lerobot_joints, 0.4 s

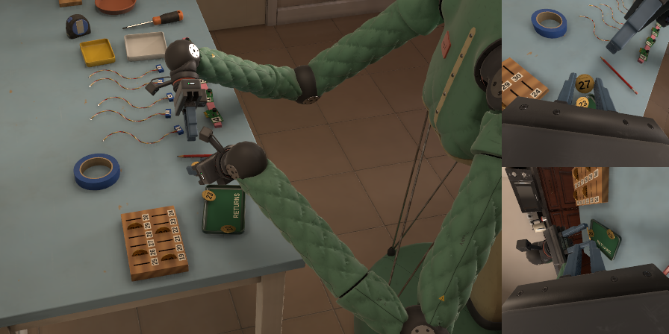R joints 39 15 -27 99 -96 85 35, 774 52 143, -8 87 -48, 22 -45 -87, 16. L joints 31 39 -30 118 -120 64 -4, 762 126 104, 49 -64 -59, -79 -62 2, 33. Torso joints 644. Camera 755 1420 1247, -7 -75 -66, -100 8 1
{"right_j1.pos": 38.9, "right_j2.pos": 14.8, "right_j3.pos": -27.4, "right_j4.pos": 99.3, "right_j5.pos": -96.0, "right_j6.pos": 84.7, "right_j7.pos": 34.9, "right_grip.pos": 14, "left_j1.pos": 30.9, "left_j2.pos": 38.6, "left_j3.pos": -30.3, "left_j4.pos": 118.4, "left_j5.pos": -120.4, "left_j6.pos": 64.4, "left_j7.pos": -4.4, "left_grip.pos": 30, "t1.pos": 643.9}

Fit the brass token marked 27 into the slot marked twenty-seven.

{"right_j1.pos": 38.7, "right_j2.pos": 14.3, "right_j3.pos": -28.0, "right_j4.pos": 98.9, "right_j5.pos": -96.6, "right_j6.pos": 84.0, "right_j7.pos": 34.6, "right_grip.pos": 14, "left_j1.pos": 34.1, "left_j2.pos": 38.4, "left_j3.pos": -31.3, "left_j4.pos": 115.0, "left_j5.pos": -108.0, "left_j6.pos": 64.2, "left_j7.pos": -17.9, "left_grip.pos": 0, "t1.pos": 643.9}
